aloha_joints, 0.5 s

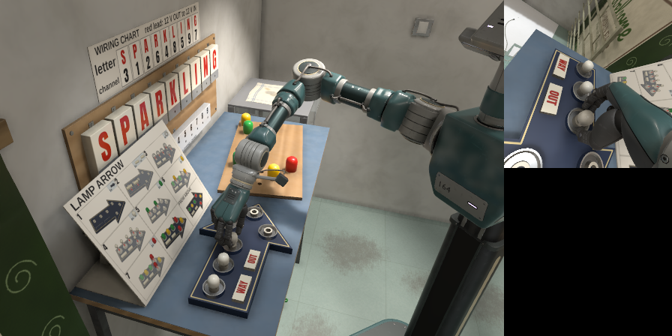R joints 105 64 -123 101 88 -33 6, 560 -250 62, 0 0 -100, 85 53 0, 34, tips 15 23 124, 24 71 125, 7 72 125, -10 40 66, -22 39 60. Torso joints 700. Base. Camera 840 417 758, -37 -75 -55, -90 43 3
[1.827, 1.116, -2.151, 1.770, 1.539, -0.568, 0.099, 0.35, 0.015, 0.023, 0.124, 0.024, 0.071, 0.125, 0.007, 0.072, 0.125, -0.010, 0.040, 0.066, -0.022, 0.039, 0.060, 0.700, 0.000, 0.000, 0.000]

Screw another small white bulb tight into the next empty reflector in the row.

[1.600, 1.037, -1.860, 1.456, 2.197, -0.938, -1.114, 0.36, 0.015, 0.022, 0.124, 0.024, 0.071, 0.125, 0.007, 0.072, 0.124, -0.010, 0.040, 0.066, -0.021, 0.039, 0.060, 0.700, 0.000, 0.000, 0.000]
